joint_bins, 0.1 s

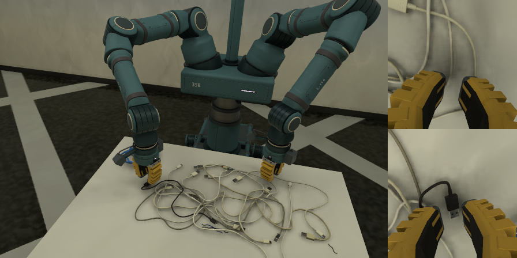R joints 27 75 44 75 -76 64 65, 648 -159 40, 0 0 -100, -42 -91 0, 23. L joints 21 55 17 104 -66 37 -75, 535 204 38, 0 0 -100, -85 53 0, 18. Torso joints 114. Camera 1243 102 611, -83 -18 -53, -23 97 3

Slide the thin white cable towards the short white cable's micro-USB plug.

128 130 127 126 127 127 128 62 126 131 126 127 126 126 133 40 128
